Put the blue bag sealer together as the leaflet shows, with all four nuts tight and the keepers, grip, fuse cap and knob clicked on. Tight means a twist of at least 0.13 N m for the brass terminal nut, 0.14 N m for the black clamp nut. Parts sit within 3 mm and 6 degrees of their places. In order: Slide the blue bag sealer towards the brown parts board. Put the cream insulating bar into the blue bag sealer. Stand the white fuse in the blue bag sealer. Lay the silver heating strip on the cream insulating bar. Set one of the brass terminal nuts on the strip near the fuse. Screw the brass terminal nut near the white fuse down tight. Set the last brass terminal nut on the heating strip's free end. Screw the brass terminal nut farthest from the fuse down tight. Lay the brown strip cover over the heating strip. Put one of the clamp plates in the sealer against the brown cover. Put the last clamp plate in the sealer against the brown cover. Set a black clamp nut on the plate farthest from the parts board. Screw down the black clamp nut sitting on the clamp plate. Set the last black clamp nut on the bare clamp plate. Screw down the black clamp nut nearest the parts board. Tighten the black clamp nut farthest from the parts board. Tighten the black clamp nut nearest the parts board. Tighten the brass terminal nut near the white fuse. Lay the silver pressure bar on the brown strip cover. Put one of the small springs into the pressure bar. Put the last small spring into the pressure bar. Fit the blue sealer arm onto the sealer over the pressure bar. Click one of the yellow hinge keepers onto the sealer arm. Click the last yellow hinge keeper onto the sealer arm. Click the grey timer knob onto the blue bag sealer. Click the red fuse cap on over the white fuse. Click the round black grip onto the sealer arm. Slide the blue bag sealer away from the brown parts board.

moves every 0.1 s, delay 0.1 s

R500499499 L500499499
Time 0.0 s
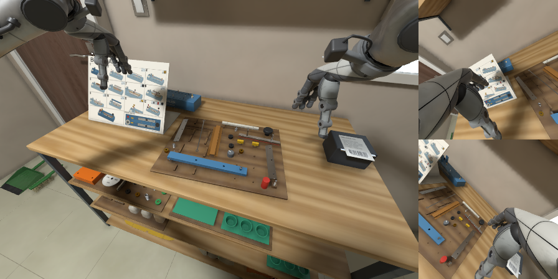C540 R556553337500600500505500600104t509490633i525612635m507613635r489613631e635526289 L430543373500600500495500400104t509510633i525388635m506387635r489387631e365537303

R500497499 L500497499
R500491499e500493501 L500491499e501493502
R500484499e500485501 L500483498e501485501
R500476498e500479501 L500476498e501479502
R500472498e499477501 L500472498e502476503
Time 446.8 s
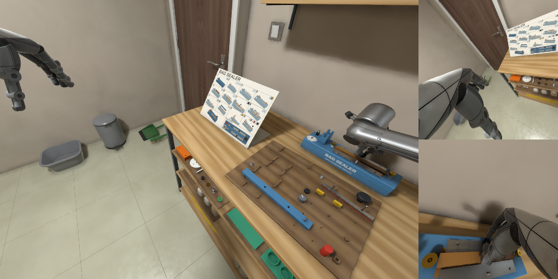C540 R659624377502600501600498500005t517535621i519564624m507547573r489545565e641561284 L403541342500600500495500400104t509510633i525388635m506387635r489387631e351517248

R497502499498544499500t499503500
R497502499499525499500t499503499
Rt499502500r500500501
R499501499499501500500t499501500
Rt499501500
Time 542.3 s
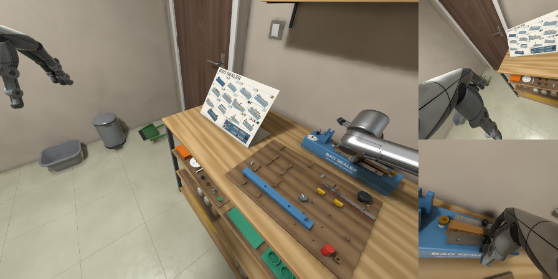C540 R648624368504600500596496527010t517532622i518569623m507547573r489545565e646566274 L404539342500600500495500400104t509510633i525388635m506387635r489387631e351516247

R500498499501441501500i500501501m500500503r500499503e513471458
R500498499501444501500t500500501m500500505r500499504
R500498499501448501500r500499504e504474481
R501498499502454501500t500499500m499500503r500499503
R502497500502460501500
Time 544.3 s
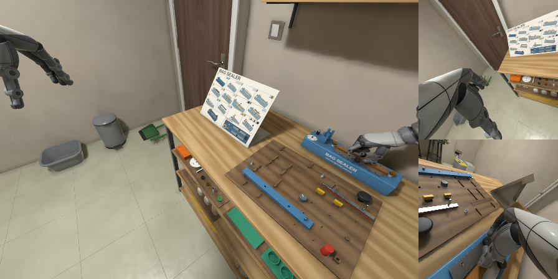C540 R648624369496600502413496549013t516530622i518571624m507547580r489544571e644564278 L403540342500600500495500400104t509510633i525388635m506387635r489387631e351516248

Rt501504500i501495500
Rt501504500i501495500
Rt501504500i500500499
Rt500502499i500496498
Rt500505498i501492496m500500497r500500498
Rt501508497i502489495r500500497
R500499498500512500500t501508498m500500496r500500497
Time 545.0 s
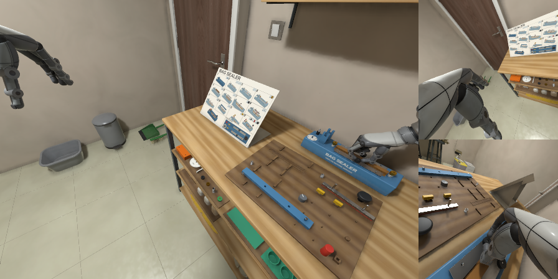C540 R648624369496600502413496549005t517535622i518567624m507547579r489544571e644564278 L403540342500600500495500400104t509510633i525388635m506387635r489387631e351516248

R500499498500528500500t500509498i501491497m500500497r500500497
R500500497500538499500t500507498i500494499m500500497r500500497
R501501497500542499500t500507498m500500497r500500497
R501501497501542500500t500503498i501497499m500500497r500501497e508472470
R500502498501540501500
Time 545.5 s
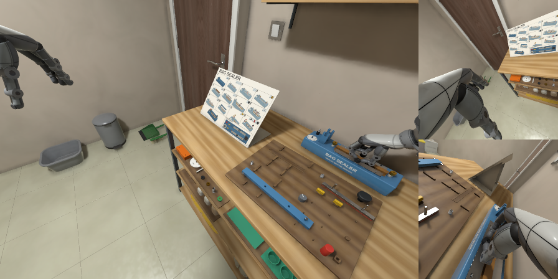C540 R648624369499600502446498584004t517536622i519565623m507547574r489544565e650557264 L403539342500600500495500400104t509510633i525388635m506387635r489387631e351516248

R500502498501537501500
R499502497501535500500t500503499m500501501r500500501
R498502497501537500500t500503500
R498502497501542500500t500503500e501512500
R499502498501547500500i500496499m500500501r500500501
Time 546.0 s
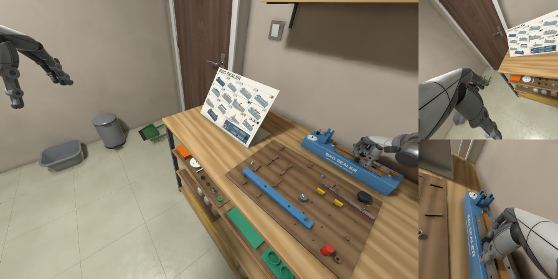C540 R648624368501600503518497598004t517537621i519566623m507548573r489545564e652552256 L403539342500600500495500400104t509510633i525388635m506387635r489387631e351516248

R499502499500552499500t500502499
R499502499500558499500t500502499
R499502499500561499500t500502499e484532547
R499502500500560500500t500503499
R498502500499555500500t500504499
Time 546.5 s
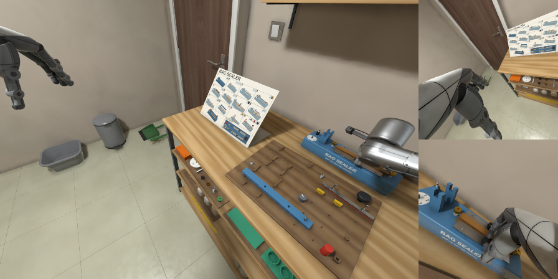C540 R648624368503600503587496549004t517535621i519565623m507547573r489545565e648563268 L404540342500600500495500400104t509510633i525388635m506387635r489387631e351516248

R498502500498549499500
R498502499498531499500e481513534
R499502499499513499500
hold
hold
